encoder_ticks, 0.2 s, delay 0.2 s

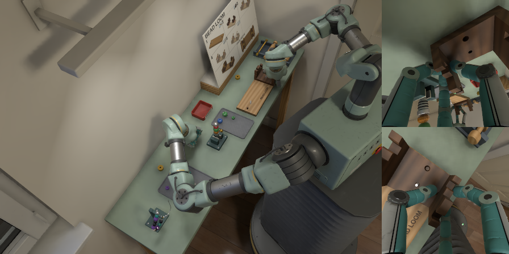R joints 87 34 -111 109 -149 106 20, 496 -231 45, 19 -35 -92, -89 -45 -2, 28, tips 0 -24 146, 18 12 145, -18 11 145. L joints 41 49 -41 97 -133 97 20, 506 260 32, 13 -41 -91, 95 30 0, 6, tips 0 16 146, 6 -6 143, -6 -6 143. Torso joints 386. Base. Camera -197 658 1309, 49 -27 -83, -62 -78 -11
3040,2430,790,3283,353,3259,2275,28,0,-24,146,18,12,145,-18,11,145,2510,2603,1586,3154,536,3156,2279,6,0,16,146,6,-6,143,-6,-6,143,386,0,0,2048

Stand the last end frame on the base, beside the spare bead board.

3054,2429,792,3295,360,3272,2275,32,0,-24,147,20,13,147,-21,12,147,2539,2614,1584,3175,543,3187,2289,0,0,-6,133,0,10,135,0,10,134,386,0,0,2048
